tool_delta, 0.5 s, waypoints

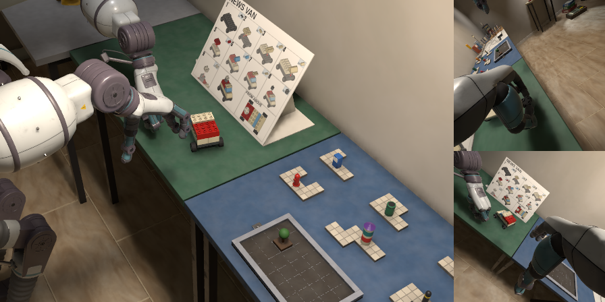R -152 858 967, 0 100 0, 75 0 66, 119, tips 21 -14 152, 30 130 154, 6 130 155. L -205 1070 1284, 0 100 1, -46 -1 89, 13, tips 24 -34 133, 26 -80 136, 8 -55 80. Camera 1103, 1 67 74, 100 -2 0

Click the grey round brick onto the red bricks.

R500500500t500500500i500500500 L430419439499500515487t501484493i503518491m500499498
